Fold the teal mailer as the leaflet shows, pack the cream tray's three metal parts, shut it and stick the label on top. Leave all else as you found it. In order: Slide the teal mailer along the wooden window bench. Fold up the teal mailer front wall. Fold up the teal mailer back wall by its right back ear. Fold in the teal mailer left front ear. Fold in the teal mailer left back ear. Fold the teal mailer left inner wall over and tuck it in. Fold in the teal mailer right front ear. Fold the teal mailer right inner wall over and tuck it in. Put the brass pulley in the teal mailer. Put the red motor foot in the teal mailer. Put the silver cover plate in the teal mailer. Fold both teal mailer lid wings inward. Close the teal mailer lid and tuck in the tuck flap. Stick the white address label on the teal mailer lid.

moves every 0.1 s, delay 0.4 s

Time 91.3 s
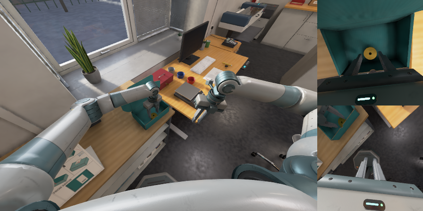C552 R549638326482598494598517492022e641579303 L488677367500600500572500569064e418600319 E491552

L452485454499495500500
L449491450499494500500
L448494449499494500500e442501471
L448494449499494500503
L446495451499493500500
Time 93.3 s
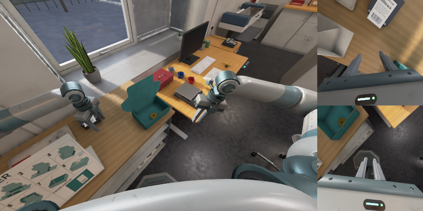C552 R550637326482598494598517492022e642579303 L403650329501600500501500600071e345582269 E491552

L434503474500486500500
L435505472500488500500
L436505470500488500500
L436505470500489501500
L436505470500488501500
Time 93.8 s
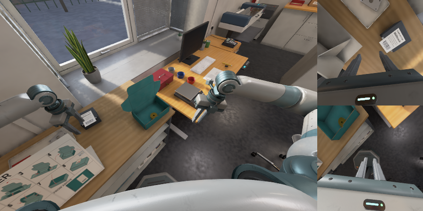C552 R550637326482598494598517492022e642579303 L379650322500600500479500598071e336574249 E491552

L436505470500488501500
L436505470500489500500
L436505470500489500500
L436506470500489500500
L436507471500489501500
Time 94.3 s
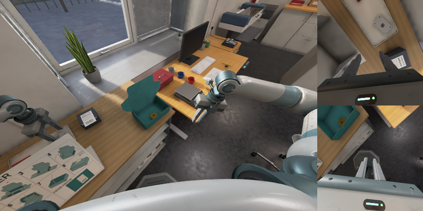C552 R550637326482598494598517492022e642579303 L353653310500600500463500593071e332565230 E491552

L437511471500489501500
L438515471500489501500
L440521472500490501500
L442526473501491501500
L444532473501492501500
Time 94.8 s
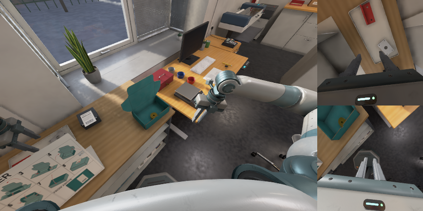C552 R550637327482598494598517492022e642579303 L327656299501600500449501586071e331558220 E491552

L446535474500492501500
L451534477500493501500
L458530480500494501500
L472519486
hold
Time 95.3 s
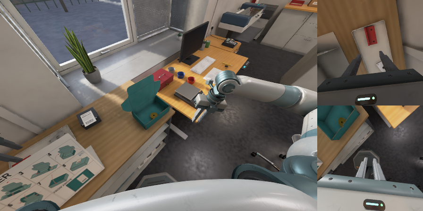C552 R550637327482598494598517492022e642579303 L301669287501600500437501578071e332560219 E491552

L495502497
hold
L501499499
hold
hold
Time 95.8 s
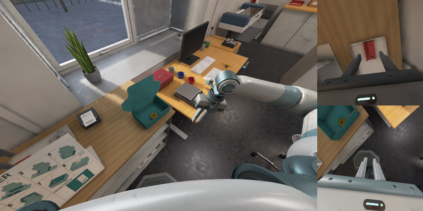C552 R550637327482598494598517492022e642579303 L291676283501600500434500575071e332564222 E491552

hold
L503498500
hold
hold
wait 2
L501511499
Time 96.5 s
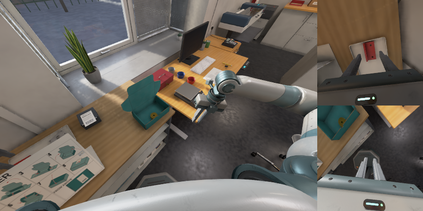C552 R550637327482598494598517492022e642579303 L292676283500600500434500575071e332564222 E491552

L500522499
L500529499
L500528500e503515514
L501524499
L500519499
L501512499
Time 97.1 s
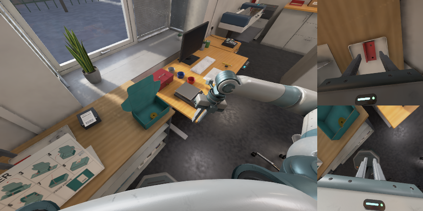C552 R550637327482598494598517492022e642579303 L291681283501600500434500575071e332568224 E491552

hold
hold
hold
L501498499500500501460
L501498499500500501460
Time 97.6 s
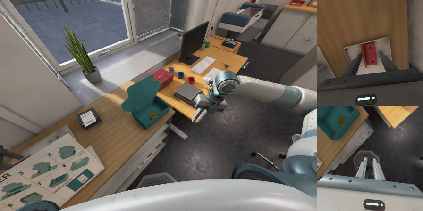C552 R550637326482598494598517492022e642579303 L292689283501600500434500575071e333572228 E491552

L501498499500500500460
L501498499500500500490
L501498499500500500490
L501498499500500500490
hold
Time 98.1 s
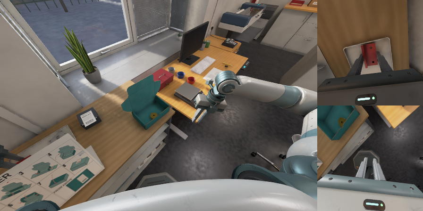C552 R550637326482598494598517492022e642579303 L292690283500600500434500575050e333572228 E491552

hold
L501482500
L502465500
L506447502
L513438505501501500500
L526441510500503500500
L538448516500505500500
L550458521500507500500
L555465524500508500500
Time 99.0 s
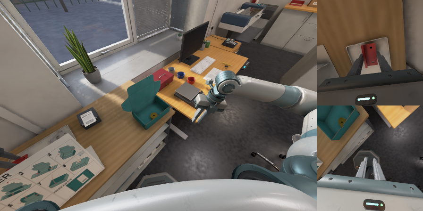C552 R550637326482598494598517492022e642579303 L293679283500600500434500575050e332564222 E491552

L560471525500509499500
L561475526500509499500
L563480526500510499500
L564484527500510500500
L564487527500511500500
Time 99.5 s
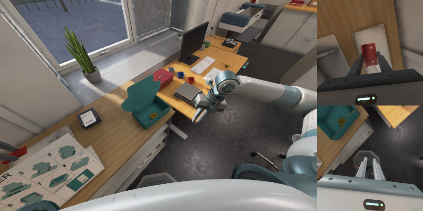C552 R550637327482598494598517492022e642579303 L309661291499600500441500580050e332557217 E491552

L565490528500511500500
L565491527500511499500
L565492527500511499500e502519532
L565492527501511499500e504519537
L564492528501512500500e505519540
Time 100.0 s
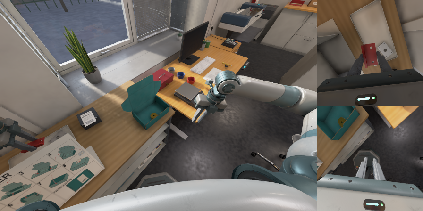C552 R550637326482598494598517492022e642579303 L334654302499600500453500588050e331560222 E491552

L565492527500512500500
L564492527500512500500
L565492527500511500500
L565492527500512500500
L565493526500513500500
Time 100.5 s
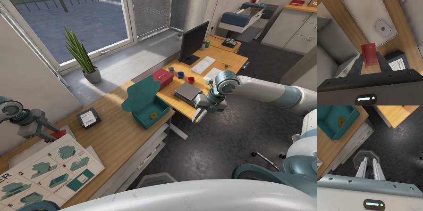C552 R550637326482598494598517492022e642579303 L360652314500600500467500594050e333568236 E491552

L566494524500515499500
L566497521500518499500e524519554
L566500518500520499500e526518552
L563502513501523500500e528518549
L559505509500524500500e527516544
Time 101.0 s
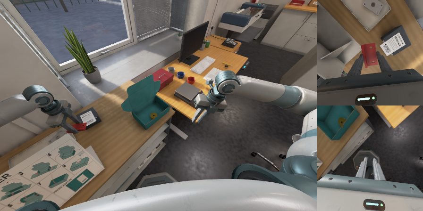C552 R550637326482598494598517492022e642579303 L386649325499600500484500599050e339577257 E491552

L555505507501524500500
L553506506500524499500
L553507505500524499500
L553507505500525500500
L555508509500524500500
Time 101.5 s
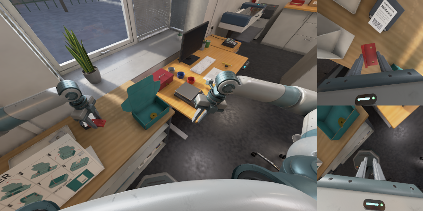C552 R550637326482598494598517492022e642579303 L411651331500600500514500599050e349584276 E491552

L557509514500524500500
L558511522500521500500e547511544
L557512530501519500500e550509544
L554513538501515500500e553507542
L551514543501512499500e554506539
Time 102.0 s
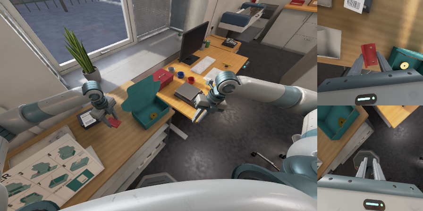C552 R550637326482598494598517492022e642579303 L433654335500600500546500589050e363591291 E491552

L548514546501509499500
L546514547501508499500
L541513544501507500500
L536511539501506500500
L524507526
